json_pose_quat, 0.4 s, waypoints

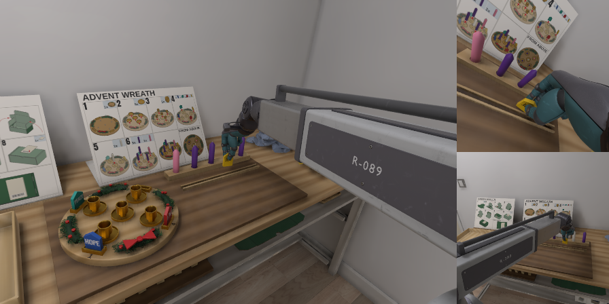R 782 -192 94, 1 0 -100, 99 -11 1, 4, tips 15 38 121, 23 57 121, 6 56 123, -8 28 67, -17 30 58. Base. Camera 126 279 493, 73 -53 -43, -54 -84 10
{"arm": {"position": [0.782, -0.192, 0.094], "rotation": [0.005, 0.746, 0.666, 0.003], "gripper": 0.004, "thumb": [0.015, 0.038, 0.121], "index": [0.023, 0.057, 0.121], "middle": [0.006, 0.056, 0.123], "ring": [-0.008, 0.028, 0.067], "little": [-0.017, 0.030, 0.058]}, "base": [0.000, 0.000, 0.000]}

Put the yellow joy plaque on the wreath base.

{"arm": {"position": [0.782, -0.069, 0.105], "rotation": [0.002, 0.816, 0.578, 0.004], "gripper": 0.000, "thumb": [0.016, 0.047, 0.118], "index": [0.022, 0.051, 0.120], "middle": [0.005, 0.050, 0.120], "ring": [-0.008, 0.028, 0.063], "little": [-0.016, 0.031, 0.058]}}
